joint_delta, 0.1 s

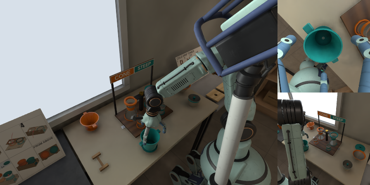R joints -50 6 117 -11 50 123, 249 298 142, 0 0 -100, 39 -92 0, 130, tips 0 -74 147, 63 36 147, -63 37 147. Torso joints 169. Base. Camera -103 675 841, 59 -49 -64, -64 -77 0

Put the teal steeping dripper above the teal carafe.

R504522514494465509501t500500500i500500500m500500500 B500500500
